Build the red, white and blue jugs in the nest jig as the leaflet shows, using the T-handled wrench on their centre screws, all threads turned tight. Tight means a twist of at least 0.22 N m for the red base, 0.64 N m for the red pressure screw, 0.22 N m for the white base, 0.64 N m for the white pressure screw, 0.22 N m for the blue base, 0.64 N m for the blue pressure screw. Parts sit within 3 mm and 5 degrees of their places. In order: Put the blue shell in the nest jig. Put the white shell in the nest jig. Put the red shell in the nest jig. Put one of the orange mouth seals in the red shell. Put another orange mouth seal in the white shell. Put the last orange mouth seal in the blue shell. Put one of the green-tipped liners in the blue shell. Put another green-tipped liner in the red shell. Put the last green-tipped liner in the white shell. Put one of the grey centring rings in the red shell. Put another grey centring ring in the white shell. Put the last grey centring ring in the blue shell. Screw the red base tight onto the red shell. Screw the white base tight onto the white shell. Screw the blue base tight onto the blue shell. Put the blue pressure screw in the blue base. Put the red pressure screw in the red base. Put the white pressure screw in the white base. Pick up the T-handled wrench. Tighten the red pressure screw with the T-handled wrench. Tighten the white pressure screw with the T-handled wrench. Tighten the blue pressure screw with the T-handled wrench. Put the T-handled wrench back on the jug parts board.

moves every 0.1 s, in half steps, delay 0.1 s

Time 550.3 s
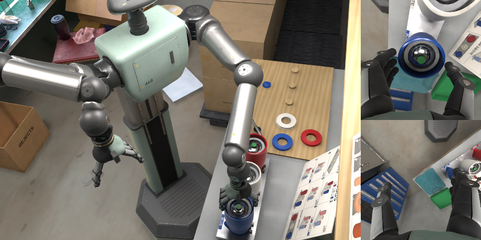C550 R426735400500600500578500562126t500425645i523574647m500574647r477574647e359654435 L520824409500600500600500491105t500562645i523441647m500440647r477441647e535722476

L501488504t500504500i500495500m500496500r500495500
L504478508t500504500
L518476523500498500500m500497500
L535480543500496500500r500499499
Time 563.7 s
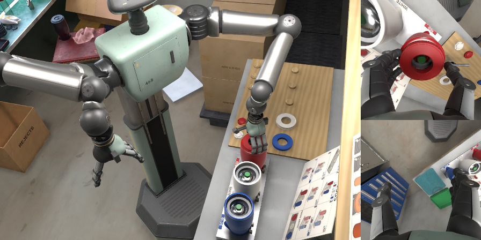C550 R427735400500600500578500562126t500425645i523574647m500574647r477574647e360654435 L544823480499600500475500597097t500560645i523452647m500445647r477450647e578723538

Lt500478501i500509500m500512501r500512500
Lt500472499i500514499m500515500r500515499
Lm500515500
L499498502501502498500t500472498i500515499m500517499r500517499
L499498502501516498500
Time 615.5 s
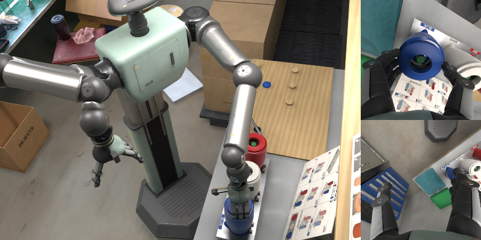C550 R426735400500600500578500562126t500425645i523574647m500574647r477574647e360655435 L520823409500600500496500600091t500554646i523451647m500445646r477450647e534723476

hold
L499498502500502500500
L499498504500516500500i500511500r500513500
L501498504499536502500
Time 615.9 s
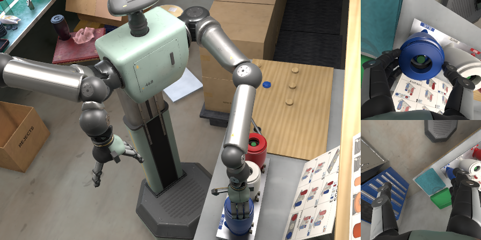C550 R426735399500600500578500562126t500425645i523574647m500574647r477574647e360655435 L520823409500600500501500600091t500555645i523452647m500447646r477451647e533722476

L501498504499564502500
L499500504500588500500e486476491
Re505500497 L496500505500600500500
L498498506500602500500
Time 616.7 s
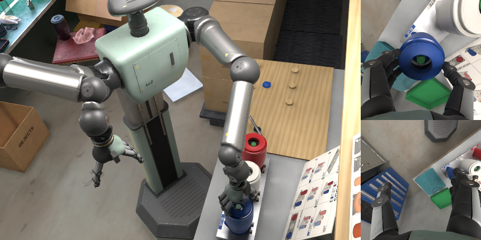C550 R426735400500600500578500562126t500425645i523574647m500574647r477574647e360655436 L520823409500600500598500520091t500555645i523452647m500447646r477451647e532715475

L498500506500604500500e499504497
L498500506500604500500e499502497
L499500504499602502500e503506499
L499500504499602502500e498504499
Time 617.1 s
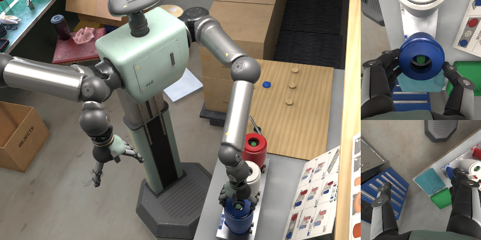C550 R426735400500600500578500562126t500425645i523574647m500574647r477574647e360655436 L520824409500600500584500445091t500555645i523452647m500447646r477451647e532715475

L500500506500602500500e501504498
L500500506500602500500e496504499
L500500506500602500500e496502499
L499500504500602500500e497506497
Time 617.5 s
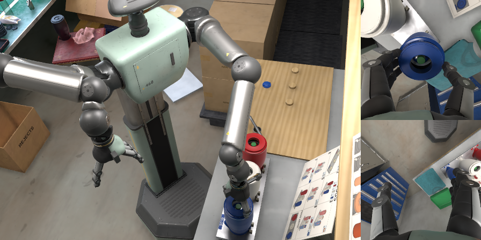C550 R426735400500600500578500562126t500425645i523574647m500574647r477574647e360656436 L521824410500600500523500403091t500555645i523452647m500447646r477451647e532715475

L499500504500602500500e497504497
L501500504500604500500e494504498
L501500504500604500500e499504497
L499500504499604502500e498508499
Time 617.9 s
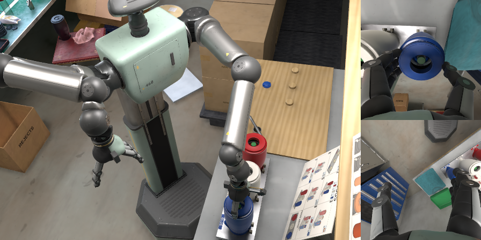C550 R426735400500600500578500562126t500425645i523574647m500574647r477574647e360655436 L521824409500600500448500414091t500555645i523452647m500447646r477451647e532715475

L499500504500602500500e497504497
L501500503500600500500e492508498
L499498502500596500500e495504496
L499500502500586500500
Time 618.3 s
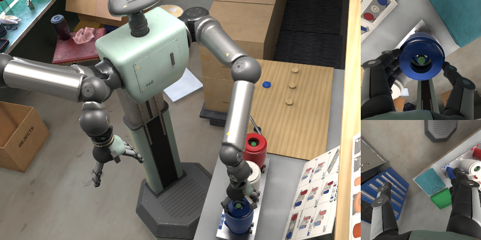C550 R426735399500600500578500562126t500425645i523574647m500574647r477574647e360655436 L521824409500600500404500472091t500555645i523452647m500447646r477451647e532715475

L499500504500562500500
L499498504501538503500
L501498504499518502500
hold
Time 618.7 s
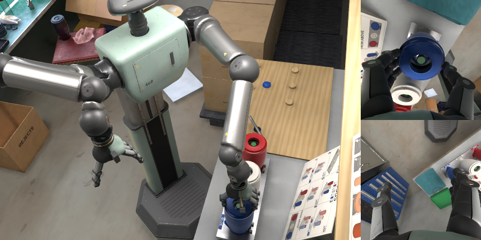C550 R426735400500600500578500562126t500425645i523574647m500574647r477574647e360655435 L521824409501600500400501504091t500555645i523451647m500446646r477451647e531713475

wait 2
Lt500486500i500506500m500509500r500507500
Lt500499500i500500501m500500501r500500501
Lt500501500i500499500m500499500r500499500
hold
L499490504t500501500i500499500m500500499r500500499
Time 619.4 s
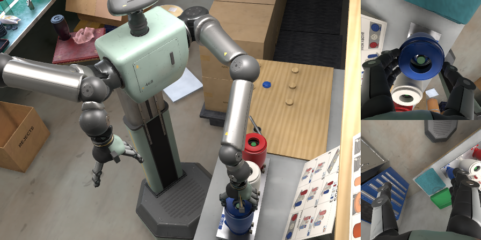C550 R426735400500600500578500562126t500425645i523574647m500574647r477574647e360655435 L521824409500600500400500504095t500557645i523450647m500444646r477449647e531713475

L499482504t500501500i500499500m500499500r500499500
L499478504t500505500i500495500m500496500r500495500
L499482504t500507500i500490500m500493501r500491500
L499488504t500507500i500490500m500493501r500491500
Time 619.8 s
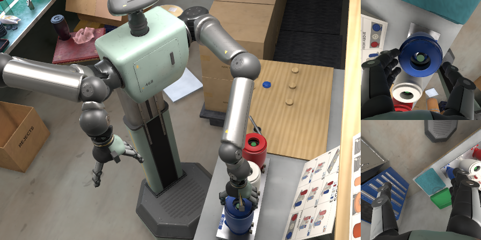C550 R426735400500600500578500562126t500425645i523574647m500574647r477574647e360655435 L520821409500600500400500504102t500560645i523445647m500440646r477444647e532711475

Lt500504500m500497500
Li500497499
Lm500502500
L501500504500498500500t500494500i500500499m500501500r500501500
L501498504500482500500t500491500i500504500m500504500r500504500
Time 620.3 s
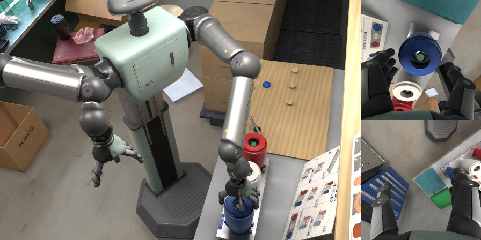C550 R426735399500600500578500562126t500425645i523574647m500574647r477574647e360655435 L520820409500600500400500504108t500564645i523438647m500438647r477438647e532710475

L499498504500462500500t500488500i500507500m500507500r500508500
L499498502500432500500i500510500m500510500r500510500
L501500503500408500500t500494500i500511500m500511500r500511500
L501498503500398500500t500496500i500511500m500511500r500511500
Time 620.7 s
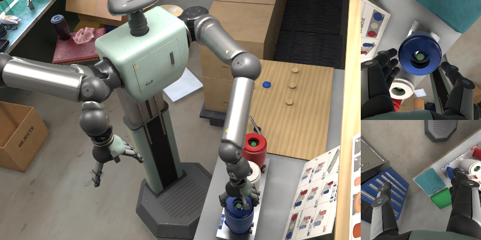C550 R426735400500600500578500562126t500425645i523574647m500574647r477574647e360655435 L520820409500600500406500466089t500553645i523446646m500446647r477447647e533714476

L501498504500396500500t500496500i500512500m500512500r500511500
L499498504500396500500t500494500i500512500m500512500r500511500
L499500504500396500500t500493500i500505500m500505500r500505500
L501498504500394500500t500492500i500505500m500505500r500505500
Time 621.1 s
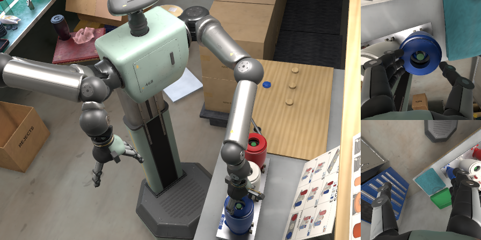C550 R426735400500600500578500562126t500425645i523574647m500574647r477574647e360655435 L520820409500600500457500410071t500548645i523460646m500459647r477460647e535720477

L501498504500394500500t500491500i500503500m500504500e499514497
L501498504500394500500t500501500i500501500m500501500r500501500e495500494
L499498502500396500500t500492499i500507499m500507499r500507499e493500496
L499498504500396500500t500498500i500501500m500502500r500501500e495506496
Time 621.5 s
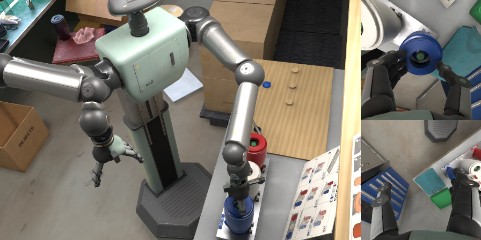C550 R426735400500600500578500562126t500425645i523574647m500574647r477574647e360655436 L520820409500600500534500406062t500543645i523463646m500462647r477463647e536722477

L499500504500396500500t500499500m500501500e494502494
L501498503500394500500t500498500e493498496
L501498504500394500500r500499500e495502496
L500498506500394500500e497502497
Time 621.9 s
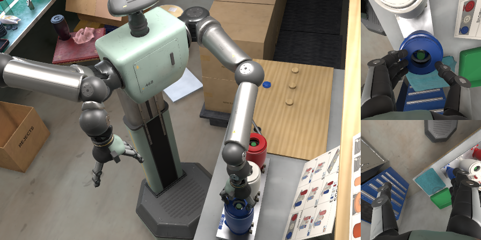C550 R426735400500600500578500562126t500425645i523574647m500574647r477574647e360655436 L520820409500600500591500458057t500540645i523464646m500465646r477464647e536722477

L501498504500394500500e494502498
L501498504500394500500e495506496
L499500504500394500500e493506496
L499498502500394500500e491500495
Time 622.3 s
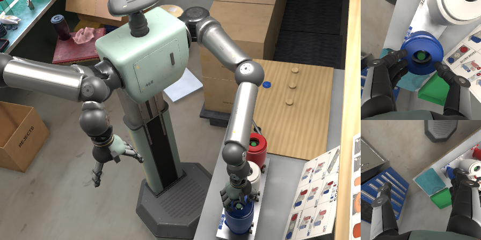C550 R426735400500600500578500562126t500425645i523574647m500574647r477574647e360655436 L520820409500600500594500535056t500538645i523464646m500464646r477464647e535722477

L499498502500394500500e493502496
Re506498495 L501498504500394500500e496502499
L500498506500396500500e494496498
L501496503498396499500
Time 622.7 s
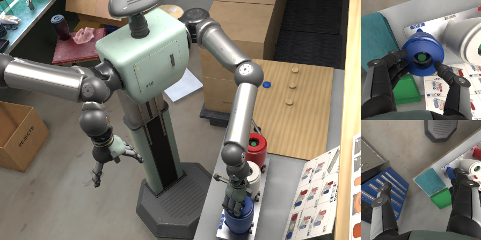C550 R426735399500600500578500562126t500425645i523574647m500574647r477574647e360655436 L520820409500600500541500591056t500538645i523464646m500464646r477464647e535721477

L501500504500396500500e496508501
L501498504500400500500e495500496
L499496502500412500500e494502498
Re504494495 L501498504500436500500
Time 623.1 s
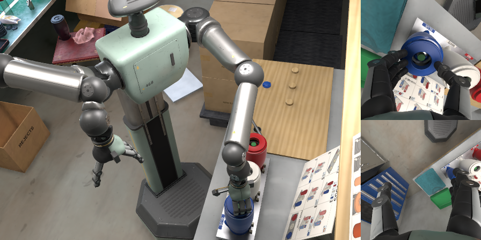C550 R426735400500600500578500562126t500425645i523574647m500574647r477574647e360657437 L520820409500600500467500594056t500538645i523464646m500464646r477464647e535722477

L501498504498460499500
L501498503498480499500
hold
L499496502
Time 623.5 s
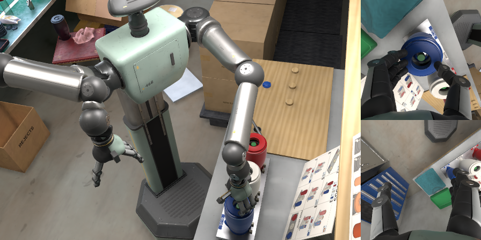C550 R426735400500600500578500562126t500425645i523574647m500574647r477574647e360656436 L520821409500600500443500582056t500538645i523464646m500464646r477464647e535723477

hold
hold
hold
L501502504
L501506504
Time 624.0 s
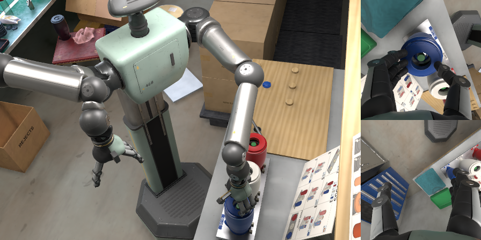C550 R426735400500600500578500562126t500425645i523574647m500574647r477574647e360656436 L520820409500600500444500583056t500538645i523464646m500464646r477464647e535723477

L501510504
L499512504
L499518504499510502500
L501520504501528503500
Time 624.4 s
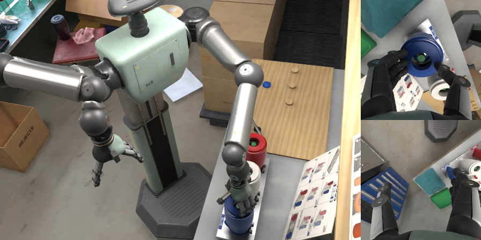C550 R426735400500600500578500562126t500425645i523574647m500574647r477574647e360656436 L520821409501600500444501583056t500538645i523464646m500465646r477464646e535723477

L501522504502550501500
L501522504502574501500m500499501
L501522504502588501500i500499501m500498501
L500524506502590501500t500498501
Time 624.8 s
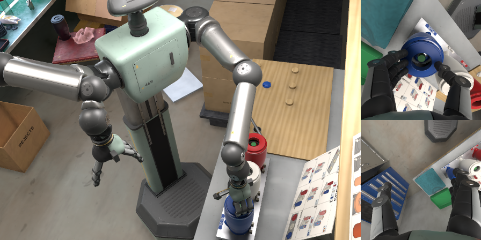C550 R426735400500600500578500562126t500425645i523574647m500574647r477574647e360656436 L520821409500600500483500599056t500539645i523465646m500466646r477465646e534721476

L500522506502592501500t500497501m500497501r500498501
L502522507502594501500m500496501
L503524505500594500500i500497501r500497501
L503524503500592500500t500496500m500495501
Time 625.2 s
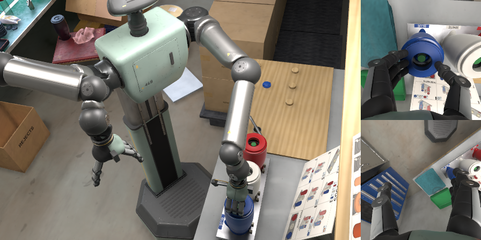C550 R426735400500600500578500562126t500425645i523574647m500574647r477574647e360655436 L520821409500600500549500587056t500539645i523465646m500466646r477465646e533716475

L503524503500590500500
L503522503500592500500t500496500i500497501r500497501
L501522503500594500500m500495501
L501522503500592500500i500497502
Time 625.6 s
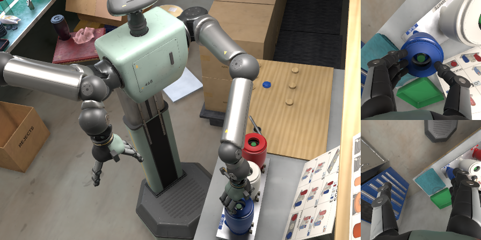C550 R426735400500600500578500562126t500425645i523574647m500574647r477574647e360655435 L520821410500600500593500537056t500538645i523464646m500464646r477464646e531712475

L499524502500592500500t500497501i500498502
L499522502500594500500
L497522501500594500500m500497501r500499501
L495522503498592499500i500500501
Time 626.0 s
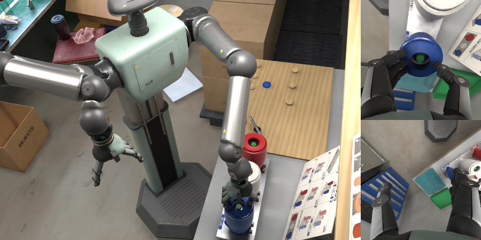C550 R426735400500600500578500562126t500425645i523574647m500574647r477574647e360656436 L521821409499600500595501470056t500536645i523462647m500463647r477462647e528708474

L495524503498592499500t500500501i500501501m500498501r500500501
L495524503500594500500m500499501r500501501
L494522505500592500500t500501500i500502500r500501500
L492522506498594499500t500502500i500503500r500502500
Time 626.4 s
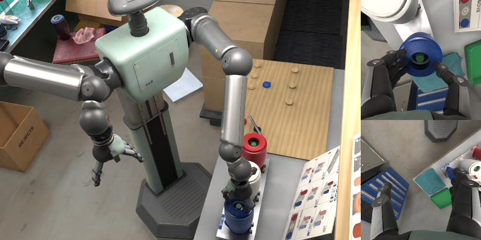C550 R426735400500600500578500562126t500425645i523574647m500574647r477574647e360656436 L521821409500600501556501417055t500535645i523461647m500462647r477462647e523704473

L492522506497594501500m500500501
L494522505499592502500t500502500i500503500m500500501r500502500
L494522506499592502500t500502500i500504500m500500501
L494524506497592501500t500503500m500501500r500502500
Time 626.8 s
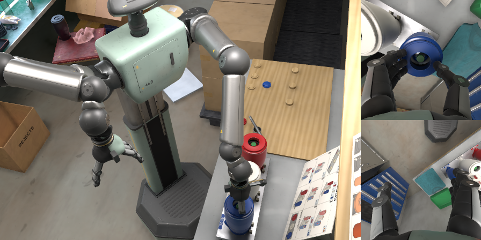C550 R426735400500600500578500562126t500425645i523574647m500574647r477574647e360656436 L521822409500600501491501400056t500536645i523462647m500463647r477463647e523703472

L494522506497594501500i500504500r500502500
L494524505499594502500i500504500
L494524505499592502500i500504500
L496524507499594502500
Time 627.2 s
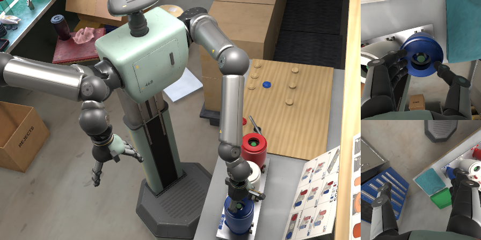C550 R426735400500600500578500562126t500425645i523574647m500574647r477574647e360656436 L521822409501600501431501428056t500537644i523463647m500464647r477464647e522703472

L496524507499592504500t500502501i500505500
L496524507501570504500t500502501
L503500499500472500500
hold
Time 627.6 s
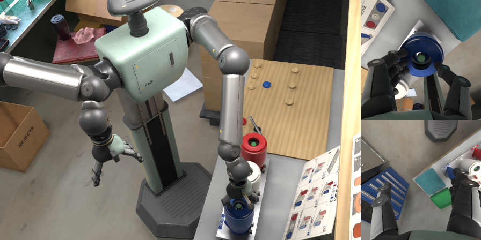C550 R426735400500600500578500562126t500425645i523574647m500574647r477574647e360656436 L521822409501600500405501469056t500538645i523465646m500464647r477466646e524704473

Li500500501r500498500
Lt500499500i500497500
hold
L500498506t500498500i500496500e485492495
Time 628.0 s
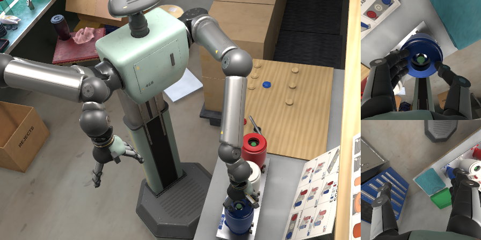C550 R426735399500600500578500562126t500425645i523574647m500574647r477574647e360656436 L521822408501600500413501450058t500539645i523466647m500464647r477465647e525704473

L500490506i500498500e490486499
L499480504499500502500e503492503
L499472502e513496506
L501470503e511496506
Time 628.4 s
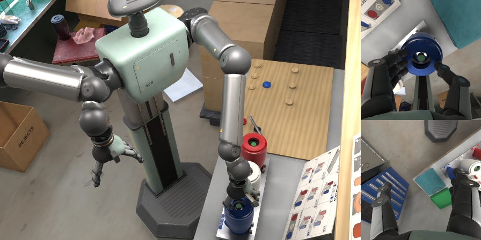C550 R426735399500600500578500562126t500425645i523574647m500574647r477574647e360656436 L521819408500600500413500450057t500538645i523464647m500464647r477464647e525701474

L501476504e508500502
L501486504
hold
hold
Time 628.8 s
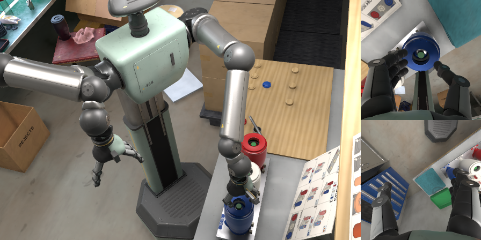C550 R426735400500600500578500562126t500425645i523574647m500574647r477574647e360656436 L521815409500600500413500450056t500538645i523464647m500464647r477464647e527700475

hold
Lt500501500i500497500m500499500r500497501
Lt500510503i500482502m500491502r500482502
Lt500524503i500461498m500477502r500461498
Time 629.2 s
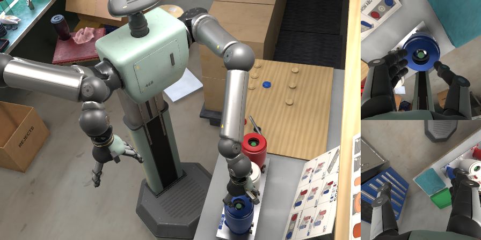C550 R426735399500600500578500562126t500425645i523574647m500574647r477574647e360656436 L521815408500600500413500450057t500538645i523462647m500463647r477462647e527700475

Lt500534500i500444486m500472501r500447488
Lt500529498i500457485m500472498r500459486
Lt500519496i500474487m500482497r500474487
Li500487491r500485489
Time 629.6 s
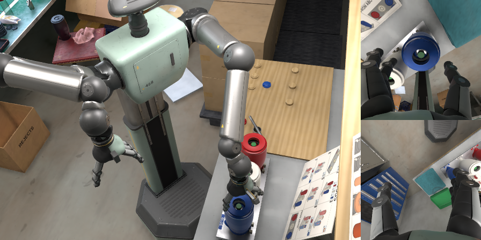C550 R426735400500600500578500562126t500425645i523574647m500574647r477574647e360656436 L521815408500600500413500450121t500570647i523407637m500431648r477410638e527700475

Li500493494r500490493
hold
L501496511t500498500m500503500
L505494523500496500500t500494500m500506500e522500511
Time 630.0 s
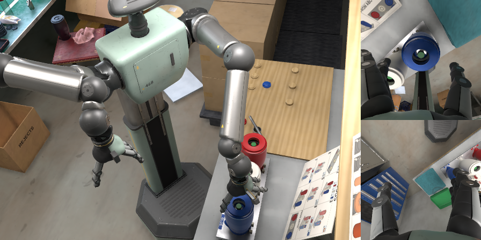C550 R426735400500600500578500562126t500425645i523574647m500574647r477574647e360656436 L521815409500600500413500450126t500575645i523401632m500426647r477398629e527700475

L513492544500490500500t500490500m500509500e549504524
L525492573500480500500t500489500m500510500e580506544
L534492599500472500500t500490500m500510500e599504565
L541494616500464500500t500492500m500511500
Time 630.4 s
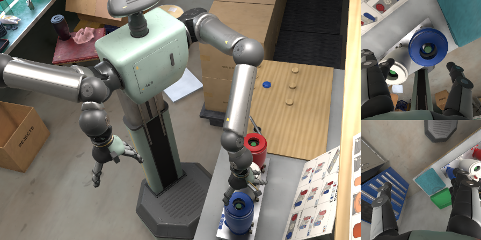C550 R426735399500600500578500562126t500425645i523574647m500574647r477574647e360656436 L525814420500600500419500441109t500564645i523402633m500438647r477397629e544700485

L541496620500456500500t500494499m500510499
L541498622500450500500t500495499m500511499
L539498622501444503500t500494500m500511500
L540498620501440503500t500493500m500511500
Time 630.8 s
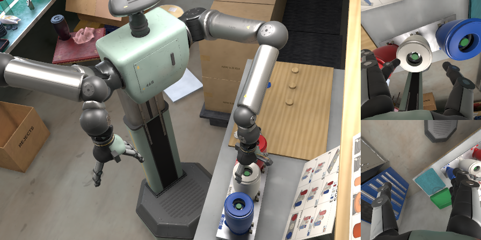C550 R427735400500600500578500562126t500425645i523574647m500574647r477574647e360656436 L534813446500600499444500417088t500557645i523402633m500451646r477397629e562699505

L541500620502438501500t500492500m500511500
L543502621502434501500t500491500m500505500e555524612
L544502619502432501500t500491500m500504500e552542626
L546504620500428500500t500491500e541546635
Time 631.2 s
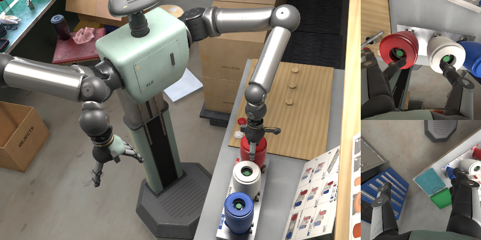C550 R426735400500600500578500562126t500425645i523574647m500574647r477574647e360656436 L544813471500600500489500401070t500549645i523402633m500461646r477397629e575704531

L548506618501426498500t500491500
L549510616502424501500t500499500m500509499r500501501
L548516614502424501500t500501500m500501500r500500499
L544526611500424500500t500498499r500500499
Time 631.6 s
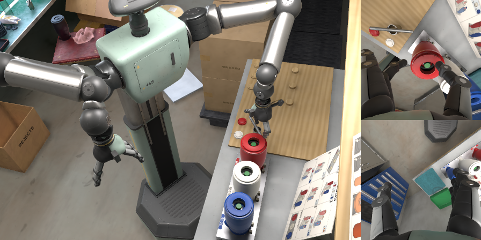C550 R427735400500600500578500562126t500425645i523574647m500574647r477574647e360656436 L555815497500600500545500411058t500542645i523402633m500466646r477398629e579711561

L540536611500426500500t500496500r500499499e476548629
L534542612502426501500e467548622
L529546614502426501500e453542615
L525548613501428498500t500499500
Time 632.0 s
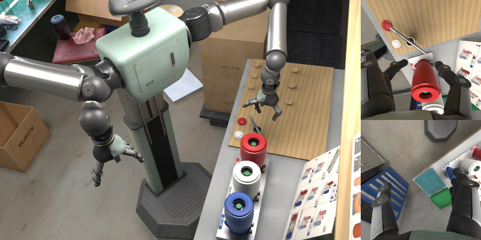C550 R427735400500600500578500562126t500425645i523574647m500574647r477574647e360656436 L564824521499600500586501449058t500539645i523402633m500464646r477397628e571721590

L520548614501430498500
L518546615500430500500
L519544613500432500500
L519544613502434501500e443496566
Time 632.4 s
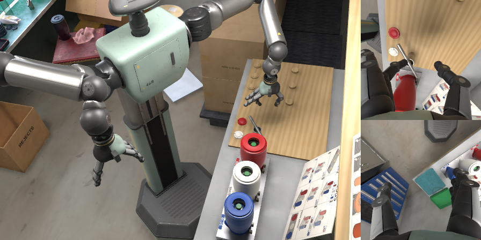C550 R427735400500600500578500562126t500425645i523574647m500574647r477574647e360656436 L569834546499600500600501500057t500539645i523402633m500463646r477397629e557725611

L516546614502436501500
L515546616501438498500e454486540
L516546614501442498500
L516546614500448500500
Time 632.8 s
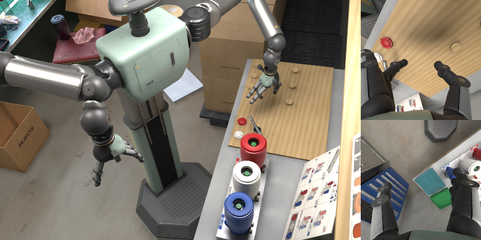C550 R427735400500600500578500562126t500425645i523574647m500574647r477574647e360655436 L573845571500600500589500546057t500539645i523402633m500463646r477397629e547722620

L515546616500450500500e485486514
L516546614501454498500e506476495
Re499498496 L514544607501460498500e525478481
Re499502497 L513540599501468498500e534486473
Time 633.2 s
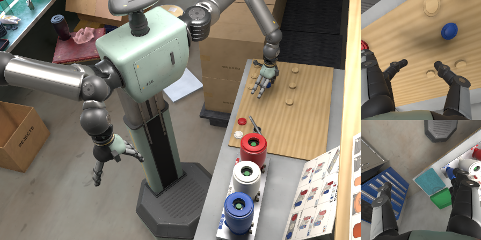C550 R427735400500600500578500562126t500425645i523574647m500574647r477574647e360655435 L577855596500600500566500575057t500539645i523402633m500463646r477397629e548718620

L509534583500476500500e531498470
L506528567500482500500e527506473
L504522547501488498500e521510479
L500514532501494498500e518508485
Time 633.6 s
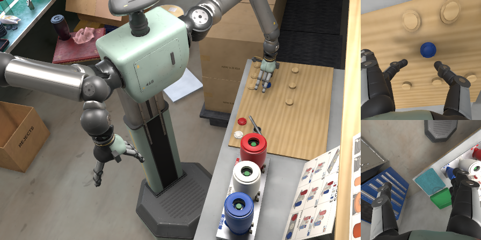C550 R427735400500600500578500562126t500425645i523574647m500574647r477574647e360656435 L580863613499600500552500585057t500539645i523402633m500463646r477397629e554719614

L499508516e513506492
Le506504495
hold
L497498501
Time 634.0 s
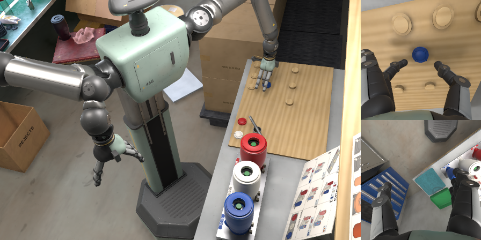C550 R427735400500600500578500562126t500425645i523574647m500574647r477574647e360656435 L580865616500600500551500586057t500539645i523402633m500463646r477397629e556720612

hold
hold
hold
hold
L495498496
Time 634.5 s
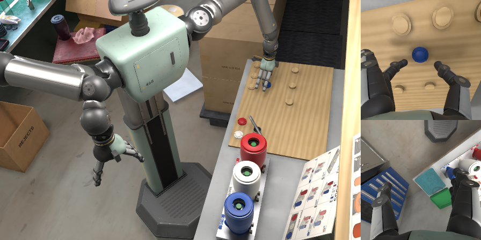C550 R427735400500600500578500562126t500425645i523574647m500574647r477574647e360656435 L580865616500600500551500586057t500539645i523402633m500463646r477397629e556720612

hold
L496498499
hold
hold
Re498490493 L496512501500498500500e520508477
